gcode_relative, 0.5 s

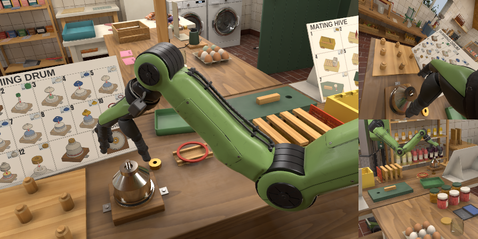R 646 -148 1019, 0 0 -100, 100 2 0, 94, tips 15 -8 124, 21 98 127, 4 102 125, -13 102 121. Base. Camera 333 196 1362, 38 -76 -52, -91 -41 -7

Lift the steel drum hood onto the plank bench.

G91 G1 X-0.3 Y-0.9 Z-39.6 A0.1 B-0.4 C0.1 S56.1
M100 (thumb) 0.2 13.1 0.3
M100 (index) -0.1 -13.2 0.0
M100 (middle) 0.1 -15.6 0.0
M100 (ring) 0.0 -13.5 0.0
